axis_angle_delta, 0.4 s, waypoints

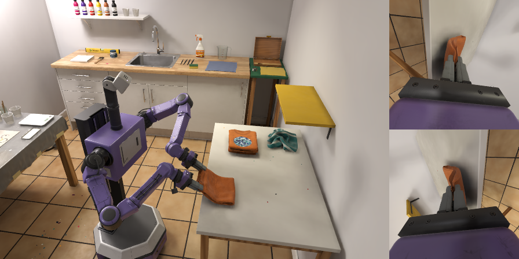R 576 -60 89, 80 25 -54, -53 -12 -84, 8. L 539 93 88, 83 13 -55, 54 12 84, 8. Base. Camera 930 -1022 1094, -31 79 -53, 93 37 0

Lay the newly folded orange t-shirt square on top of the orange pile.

right position: 0.8 0.3 8.2; rotation: -0.22 0.97 0.01 28.5; gripper: 0.7
left position: 1.0 0.1 8.2; rotation: -0.24 0.97 -0.01 28.4; gripper: 0.8
base: 0.0 0.0 0.0
